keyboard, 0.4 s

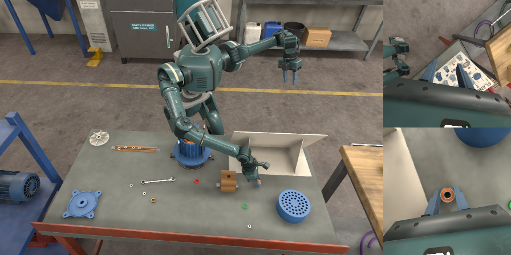R 316 1063 707, 44 89 -10, -21 0 -98, 33. L 515 752 1130, 20 96 -19, 55 -27 -79, 45. Base. Camera 1839, -1 69 72, 100 1 0

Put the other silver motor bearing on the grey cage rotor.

R> r76 x11
